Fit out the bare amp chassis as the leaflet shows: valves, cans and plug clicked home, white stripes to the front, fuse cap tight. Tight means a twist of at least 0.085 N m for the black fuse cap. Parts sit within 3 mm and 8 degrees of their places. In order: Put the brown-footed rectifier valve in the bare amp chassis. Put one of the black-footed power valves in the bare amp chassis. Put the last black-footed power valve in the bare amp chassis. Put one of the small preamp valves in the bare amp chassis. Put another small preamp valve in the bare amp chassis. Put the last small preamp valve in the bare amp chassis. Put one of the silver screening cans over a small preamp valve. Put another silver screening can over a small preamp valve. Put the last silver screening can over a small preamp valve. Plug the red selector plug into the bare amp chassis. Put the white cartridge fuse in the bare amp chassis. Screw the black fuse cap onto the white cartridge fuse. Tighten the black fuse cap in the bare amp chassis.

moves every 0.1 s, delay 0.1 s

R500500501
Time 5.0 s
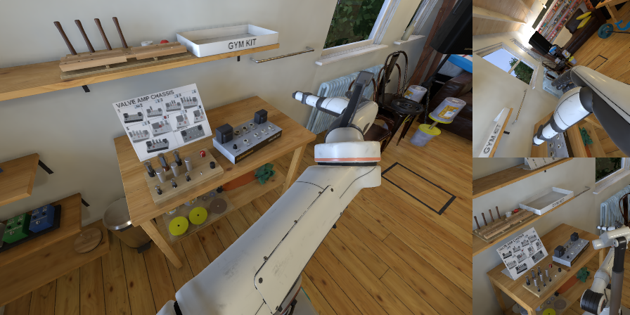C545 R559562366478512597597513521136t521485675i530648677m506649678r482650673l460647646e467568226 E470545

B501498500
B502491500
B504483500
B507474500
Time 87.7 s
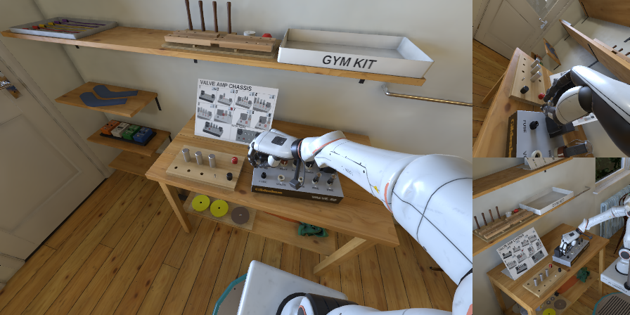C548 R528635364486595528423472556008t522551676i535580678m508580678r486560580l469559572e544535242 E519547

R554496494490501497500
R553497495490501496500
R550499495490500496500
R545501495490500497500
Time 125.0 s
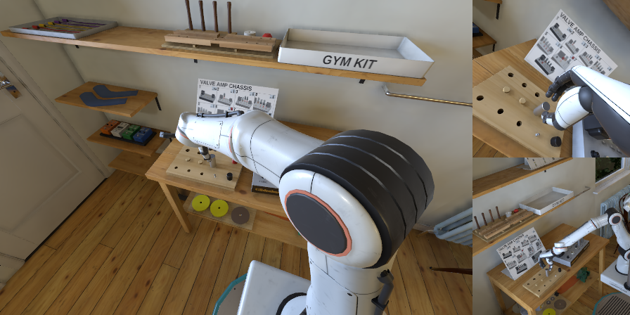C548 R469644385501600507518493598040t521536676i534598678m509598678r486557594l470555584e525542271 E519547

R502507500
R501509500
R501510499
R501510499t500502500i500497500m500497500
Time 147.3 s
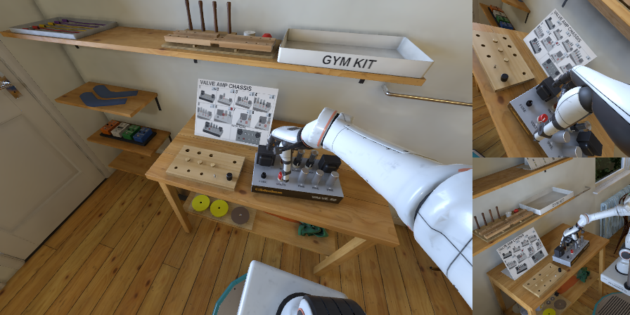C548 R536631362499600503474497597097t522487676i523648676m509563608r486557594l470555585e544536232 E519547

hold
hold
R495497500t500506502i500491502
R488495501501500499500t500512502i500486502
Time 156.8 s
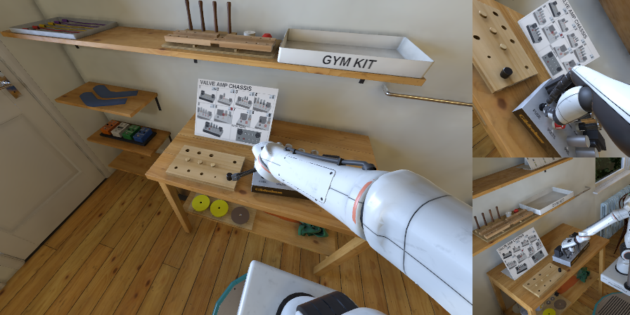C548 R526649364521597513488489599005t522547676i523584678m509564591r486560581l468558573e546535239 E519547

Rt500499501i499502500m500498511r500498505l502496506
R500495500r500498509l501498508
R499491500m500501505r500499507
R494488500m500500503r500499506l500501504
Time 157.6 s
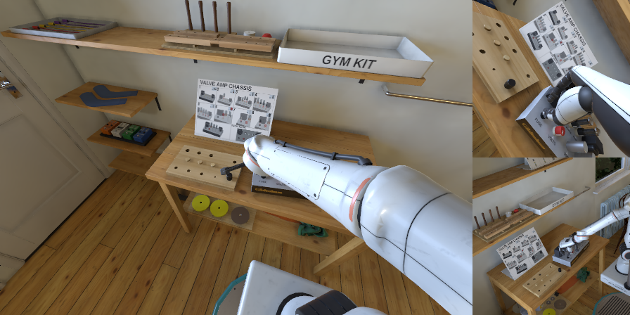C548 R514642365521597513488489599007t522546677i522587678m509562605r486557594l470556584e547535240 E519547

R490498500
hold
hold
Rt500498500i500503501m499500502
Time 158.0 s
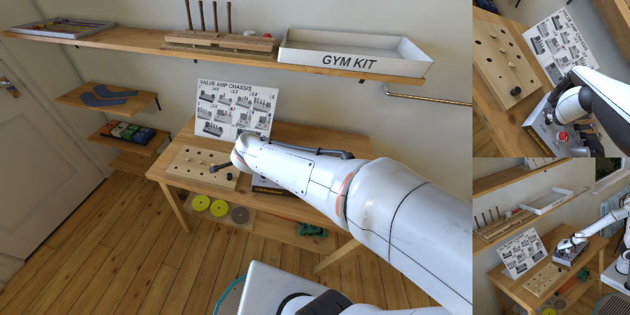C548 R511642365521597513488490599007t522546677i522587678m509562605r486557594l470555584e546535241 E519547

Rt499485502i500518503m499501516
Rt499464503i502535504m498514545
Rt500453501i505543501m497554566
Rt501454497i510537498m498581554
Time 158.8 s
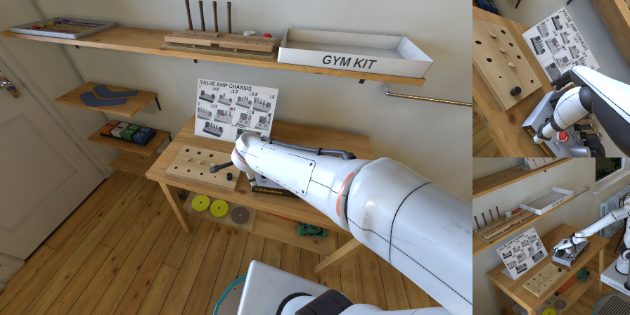C548 R511642365521597513488490599136t522484675i533648677m509645677r486557594l470555584e546535241 E519547

R497501500499496501500t500507502i500492501m500494501
R489502501498490502500t500512501i500486501m500488500
R484502501497487502500t500512501i500486500m500488500
R485502501496486503500t500511500i501489500m500489500
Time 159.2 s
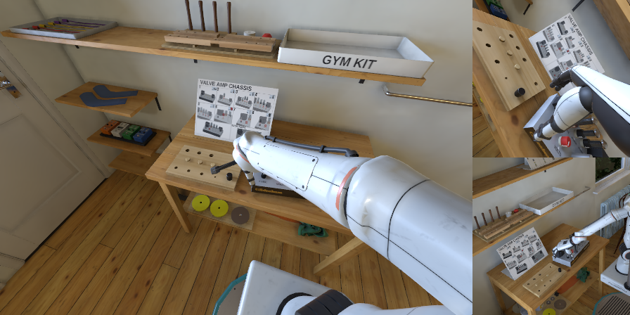C548 R506643365518598512475492597119t522495677i533635678m509637678r486557594l470555584e546535242 E519547

R488501501496486503500t499511500i500489500m500488500
R490501501497487503500t499512500i500487500m500488500
R490501501497488503500t500511500i500489500m500488500
R491501501497488503500t500510500i500488500m500488500
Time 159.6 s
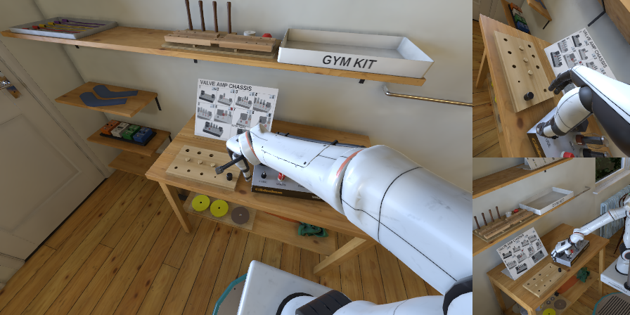C548 R501644366513599510456497590091t521509677i533620678m509623678r486557594l470555584e544535245 E519547

R491501501497487504500t500510500i500488500m500488500
R491502501497487504500t500510500i500488500m500488500
R490503501497487503500t500510500i500488500m500488500
R489504501496485503500t500510500i500488500m500488500
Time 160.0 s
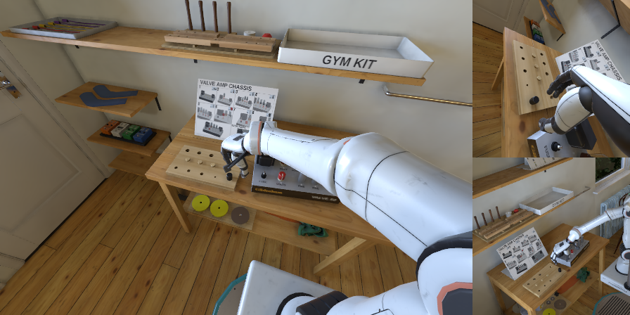C548 R496645366508599507440499580064t521521677i534605678m509607678r486557594l470555584e543535250 E519547

R488508501495482504500t500510500i500490500m500488500
R489511502495482505500t500510500i500495500m500495500
R491514501496484504500t500511500i500497500m500496500
R495516500497488503500t500502499i500497499r500500499
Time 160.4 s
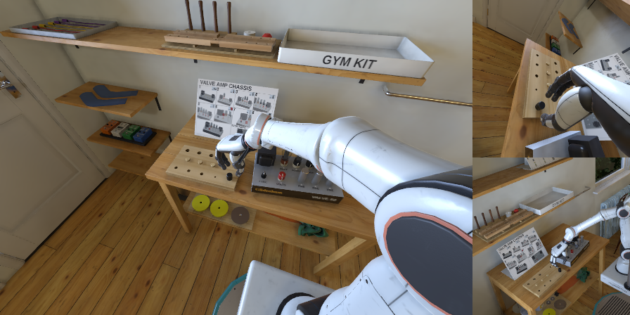C548 R491651367502600502419501559040t521535677i534596678m509597678r486557594l470555584e541537261 E519547

R499514499498493503500t500501500i500499500r499500500
R501506499t500499500
Rt500505499i500499500m500498499r500500499
Rt500501500i500501500m500499500r500501500
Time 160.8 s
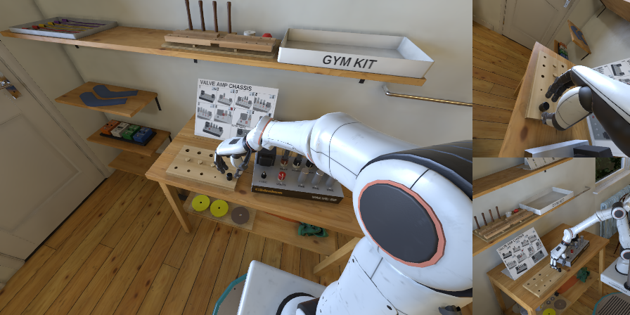C548 R490654367500600500417500556039t521535676i534595678m509595678r486557594l470555584e540537265 E519547

R501499499500500500500t500502500i500499500
Rt500504500i500498500m500498500r500500499l500501499
Rt500501500i500501500m500501500r500500501l500500501
R500500499t500501500i500501500m500501500r500500501l500500501
R500503500r500500501
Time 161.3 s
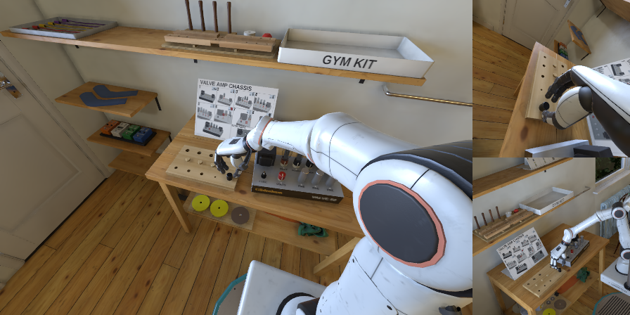C548 R490654367500600500417500556035t521538676i534594678m509594678r486557594l470555584e540537265 E519547

R500507500
R501511499
R501513499t500504500i500496500m500496500
R501509499t500505500i500495500m500495500
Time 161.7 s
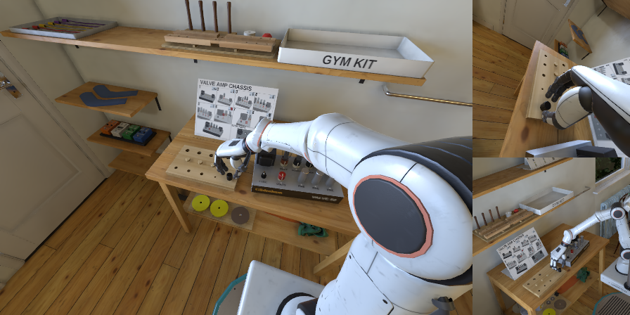C548 R490658367500600500417500556035t521538676i534594678m509594678r486557594l469555585e540538268 E519547

R501504499i500495500m500495500
R501501499500500500500t500504500i500495500m500495500
Rt500503500i500495500m500495500
Rt500503500i500495500m500495500
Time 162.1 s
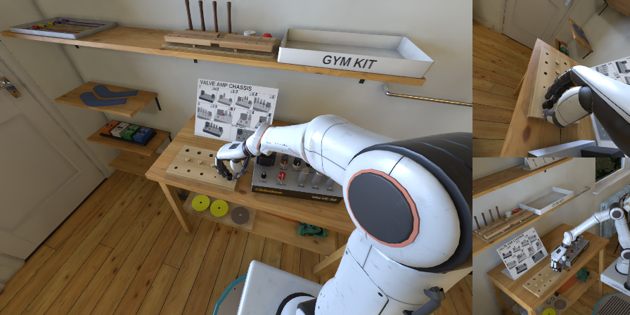C548 R490660367500600500417500556024t521544676i534588678m509588678r486557594l469555585e539539269 E519547

Rt500504500i500495500m500495500
Rt500504500i500495500m500499500
Rt500501499i500499499m500498499r500500499
Rt501507498i499496499m500496498r500500497l501500497
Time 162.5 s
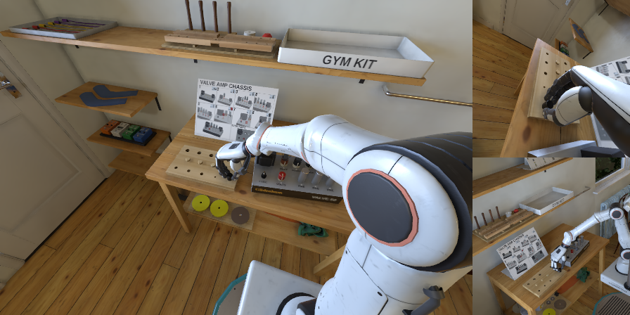C548 R490660367500600500417500556018t521546677i534584679m509586679r486557594l469555585e540538269 E519547

Rt501511497i499495498m500494497r500500496l501501496
Rr500500496
Ri499494498m499493498r500500496l501501496
R501495499r500500496
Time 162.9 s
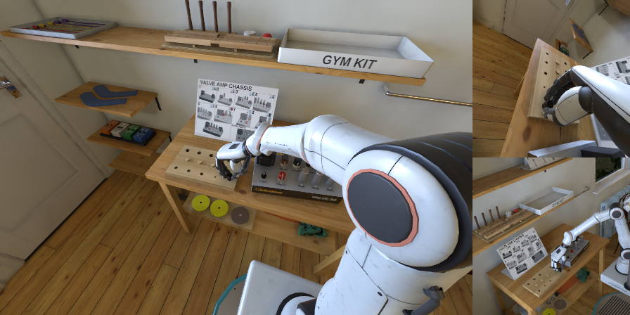C548 R490660367500600500417500556016t522547676i534584678m509585678r486557590l470556581e540538269 E519547

R501487499r500500496l501501497
R503479498501498500500t501511497i499494498r500501496l500501497
R509475498502495501500r500501496l500501497
R516474497503491501500t501512497i499493498m500494497r500501496l500501497
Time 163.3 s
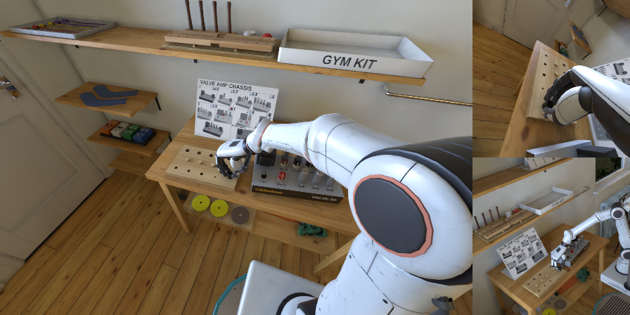C548 R491654367500600501416499554016t522547676i534584678m508584678r486557585l470557577e541537264 E519547

R525476496504488501500t501514496i498493498m500493497r500501496l500501497
R530478496503485501500t501515495i498492497l500501497
R534480496502483500500r499502498l500501498
R535483496500482499500
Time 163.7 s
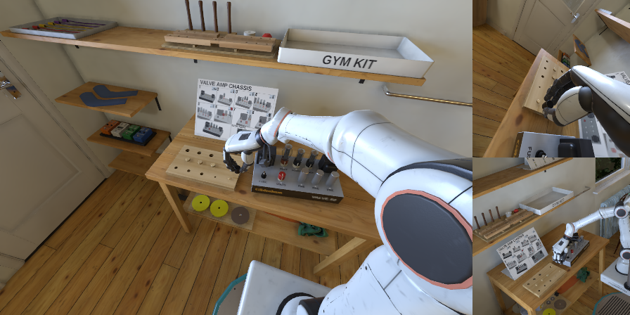C548 R502643366497600508407495536015t522547676i534584678m509584678r486558581l469559573e544536261 E519547

R536485496498482498500t501515496r499502499
R536487497496484497500
R533490498495486497500
R528495498495489498500
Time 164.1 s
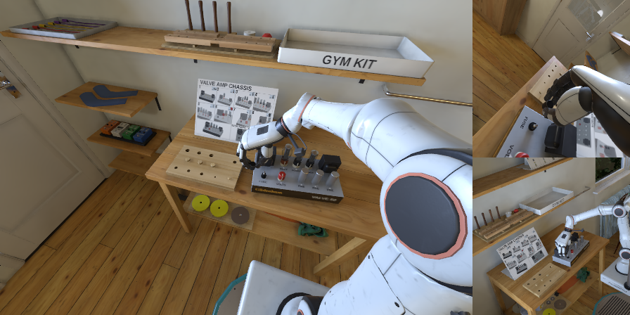C548 R517637364498600506401497511015t522547676i534584678m509584678r486560580l469559572e547538266 E519547

R523500498495492498500
R517505498496494498500
R509511499497496499500
R504511499498498499500t500514496i499493498r500501499
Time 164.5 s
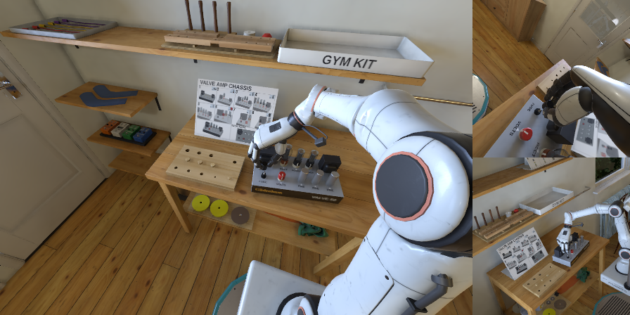C548 R526638364499600501400499500015t522547676i534584678m509584678r486560580l469559572e548539272 E519547

Rt500510498i499495499m500495498
hold
R500499499t500510497
Rt500511497
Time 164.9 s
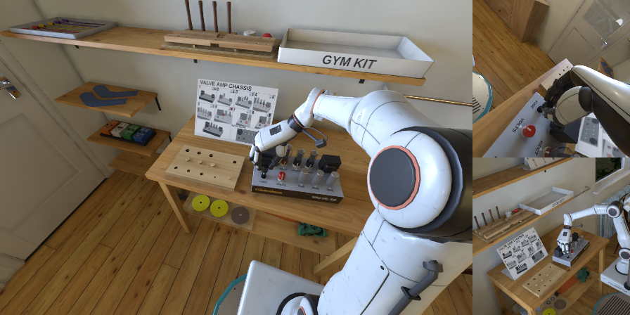C548 R526640363500600500400500499016t521546677i534584678m509584678r486561579l469559572e548540273 E519547

hold
Rt500512497i499494498
R500501499
R500504500499500499500t501512496m500494497
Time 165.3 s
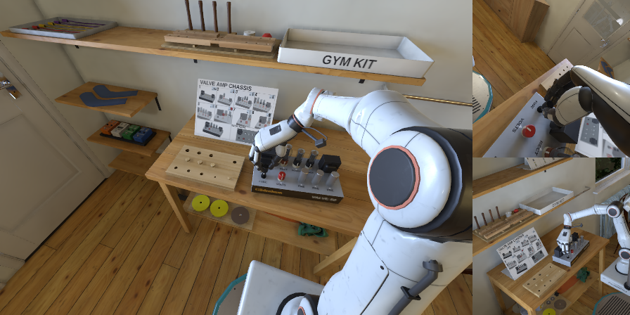C548 R526640364500600500400500499016t521547676i534584678m509584678r486561579l469559572e548540273 E519547

R500506500t501513496
R500507500m500493497
R500507499
R500506499i499493498
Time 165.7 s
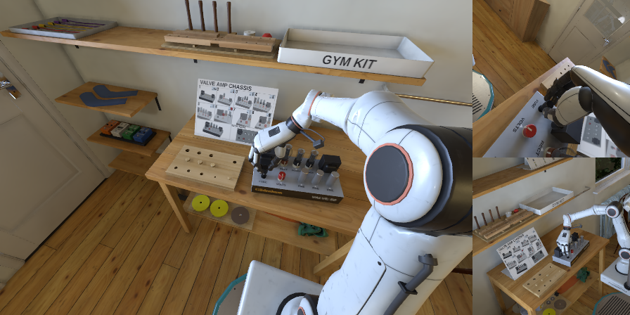C548 R526643364501600499400501499016t521547676i534584678m509584678r486561579l469559572e548541275 E519547

R500505499
R501504498
R501504498
R501504499
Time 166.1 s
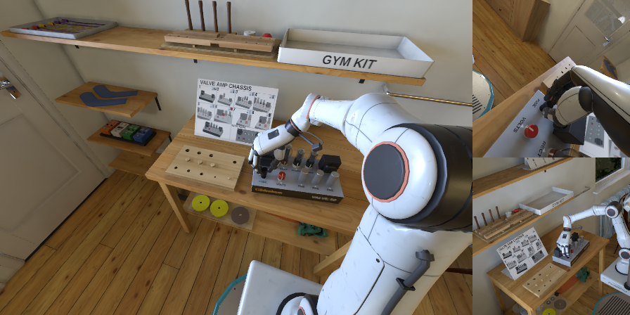C548 R526646364501600499400501499016t521547676i534583678m509584678r486561579l469559572e548541276 E519547

R501504499t501514496i498493497
R500504499t501515496m499492497
R500501499501505500500
R501500499501511500500
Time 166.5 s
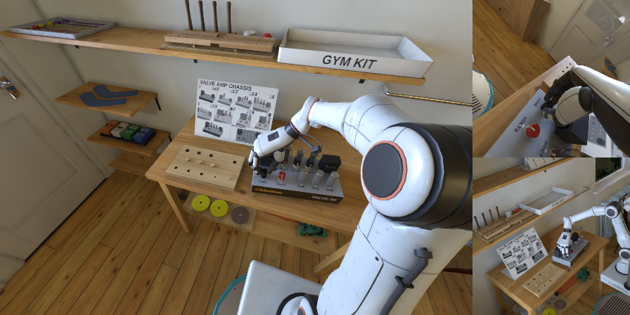C548 R526648364501600499400501499015t521547676i534583678m509584678r486561579l469559572e548541276 E519547

R501500499500514500500
R501500499500515500500
R501499499501516500500
R501499499501515500500
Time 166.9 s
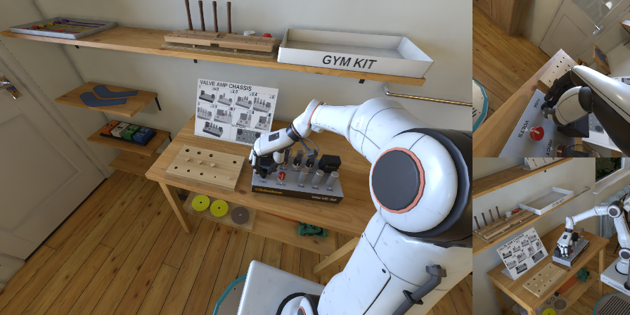C548 R526648364501600498402501521015t521547676i534584678m509584678r486561579l469559572e548539269 E519547

R500499499501509500500
R500499500501503500500
hold
hold
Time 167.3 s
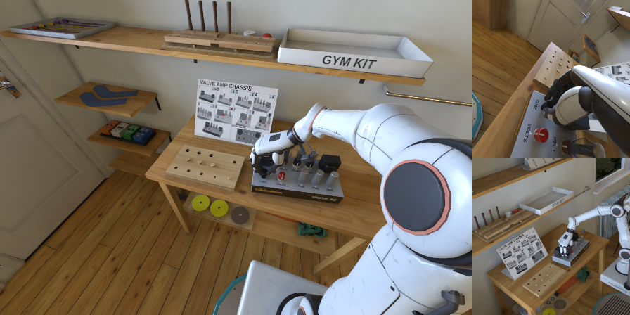C548 R526648364501600499405501532015t521547676i534584678m509584678r486561579l469559572e548538267 E519547

R501499500500500500500t501509497i499495498m500496498
Rt500502500i500499500m500499500
Rt500499500i500501500m500501500
Rt500498500i500502500m500501500
R501501499501500501500t500498500i500502500m500502500
R502502498t500498500i500502500m500503500
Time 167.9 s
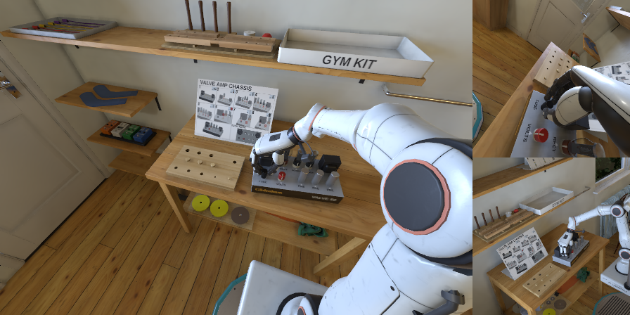C548 R526648364501600499405501532020t521545676i534586678m509586678r486561579l469559572e548538267 E519547

R502502498t500493500i500508500m500509500r500498503l501498503
R499501499t500490500i500512500m500511500r500499505l500499505
R492500501t500492500r500496507l501497508
R486499503r500498508
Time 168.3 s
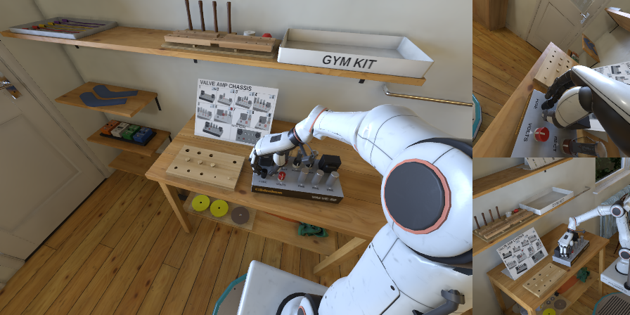C548 R526649364500600499405500532037t521537677i534595678m509595678r486559583l469558576e548538267 E519547

R486499498501500500500i499501500r500500505l500500504
R488499492r500501505l500500502
R487499492t501505500r500500503l500500502
R486499496t502508499r500500503l501500502
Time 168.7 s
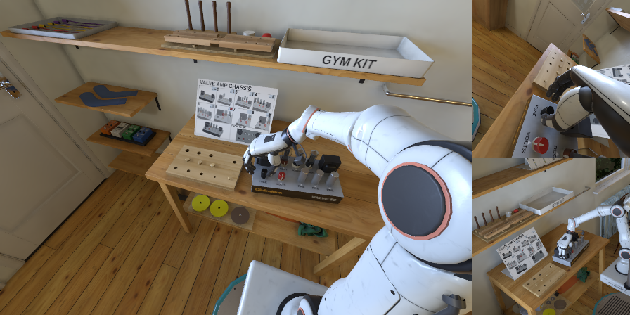C548 R520648363500600500405500532048t520529677i533598678m509598678r486558591l469557582e546537265 E519547

R485499502t501510499r500499502l501500502
R486499508t499511498
R491499513t496510498l500499501
R498499516t494507498l500499501
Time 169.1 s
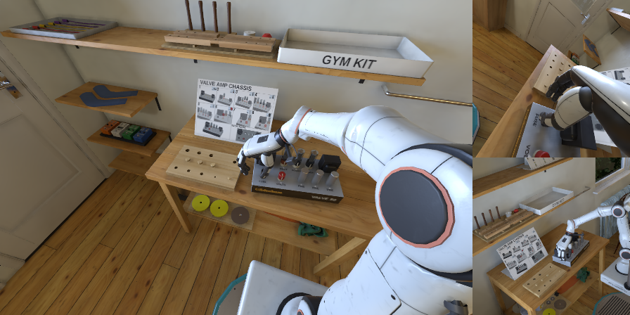C548 R514648365500600500406500533038t526539676i533598678m509598678r486557594l470556584e545538267 E519547

R506500515t493501500
R512500513t493497501
R516500506t495494501
R518500499t497492501
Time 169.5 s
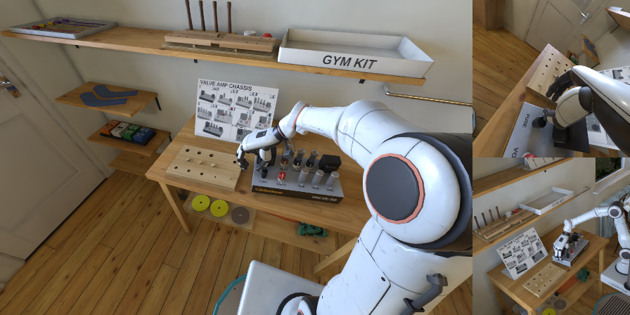C548 R516648370500600500405500533033t519544675i533598678m509598678r486557594l469555585e546539272 E519547

R516500493t500490502
R513500490t503490502
R508500486t505491502
R503500484t507494501
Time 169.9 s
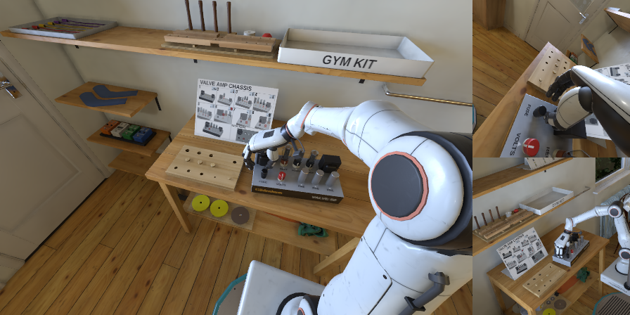C548 R522648368500600501405500532042t515535676i533598678m509598678r486557594l469555585e547538269 E519547

R497499485t508498501
R492500487t507501500
R489499491t505504500
R487499496t503506499
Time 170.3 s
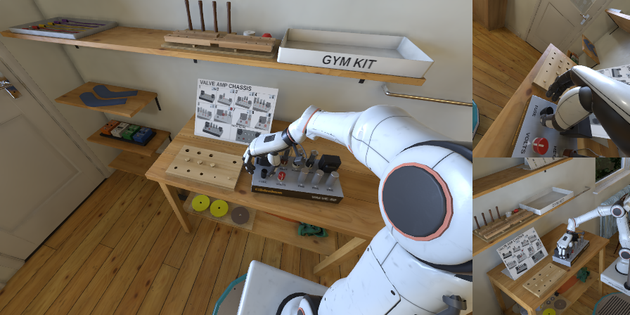C548 R520649363500600500405500532049t523528678i533598678m509598678r486557594l469555585e546537265 E519547

R486499502t500507499
R487499507t498508499
R492499512t496509499
R498499516t495507499
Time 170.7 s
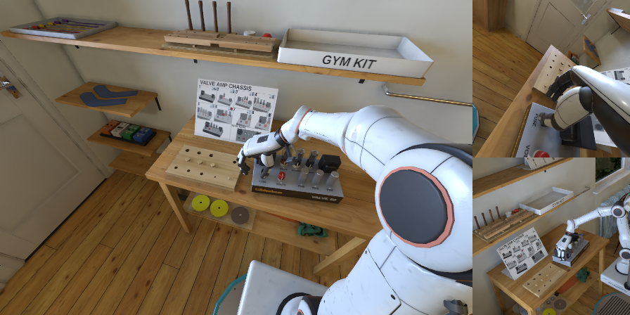C548 R514648364500600500405500533043t527533677i533598678m509598678r486557594l469555585e545538267 E519547

R506499516t493503499
R512500513t492498500
R516500506t493495500
R518501500t495492501
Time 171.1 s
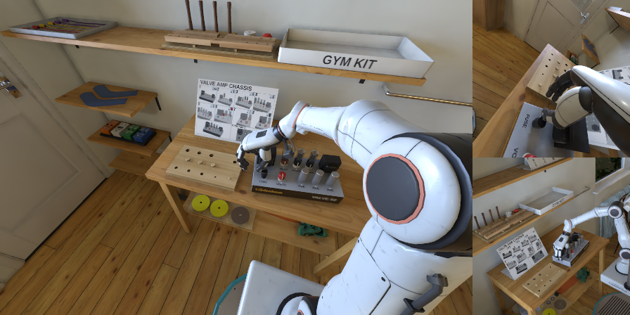C548 R517648370500600500405500533033t520544675i533598678m509598678r486557594l469555585e546539272 E519547

R517501494t498490502
R514501489t501489502
R508500486t503490502
R503500484t505493501
